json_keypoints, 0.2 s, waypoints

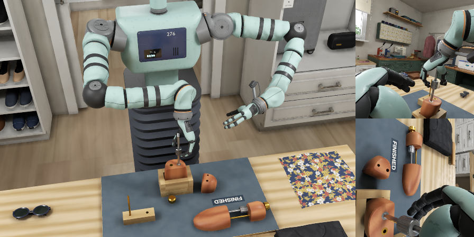R 421 0 202, 0 -49 -87, 82 50 -28, 33, tips 12 16 104, 20 62 106, 6 62 105. L 328 202 232, -21 -85 -48, -89 37 -28, 81, tips 13 10 103, 18 -89 104, 3 -89 105. Base. Camera 1423 -167 1153, -77 13 -62, 17 98 -1
{"right": {"points": [420.9, 59.5, 306.3, 399.4, -13.0, 209.4, 442.9, 13.9, 194.3], "thumb": [12.1, 16.3, 104.4], "index": [19.7, 62.1, 105.7], "middle": [5.8, 62.4, 105.1]}, "left": {"points": [352.8, 304.3, 290.1, 283.6, 220.9, 218.1, 372.7, 183.5, 246.0], "thumb": [12.7, 10.3, 103.3], "index": [17.8, -89.0, 104.3], "middle": [3.4, -89.5, 105.3]}, "base": [0.0, 0.0, 0.000]}

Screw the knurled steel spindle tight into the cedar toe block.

{"right": {"points": [393.6, 53.9, 304.7, 408.5, -22.6, 209.5, 434.9, 21.4, 193.5], "thumb": [12.3, 15.6, 104.4], "index": [19.8, 62.5, 105.7]}, "left": {"points": [352.7, 304.6, 290.1, 283.4, 221.2, 218.1, 372.6, 183.8, 246.0]}, "base": [0.1, 0.2, 0.000]}
